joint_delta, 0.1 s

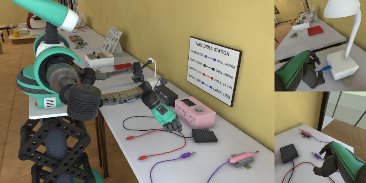R joints 82 87 -92 123 -144 78 -46, 470 -426 124, 41 8 -91, 20 -98 0, 30, tips 15 15 124, 15 77 125, 6 44 74, -10 40 66, -21 39 59. L joints 42 11 -27 76 -21 -98 116, 626 261 51, 43 4 -90, 6 -100 -2, 11, tips 14 -28 107, 18 -64 109, 7 -44 65, -10 -42 57, -22 -41 52. Torso joints 264. Base. Camera -4 -1155 686, 35 84 -41, 92 -39 -1

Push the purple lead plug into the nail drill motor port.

R482494490459490493536492t500505500i500496500m500500501r500500500l500500500 L460544512625522454448507t503504500i499494499m500500507r500502506l501502504 B500500500
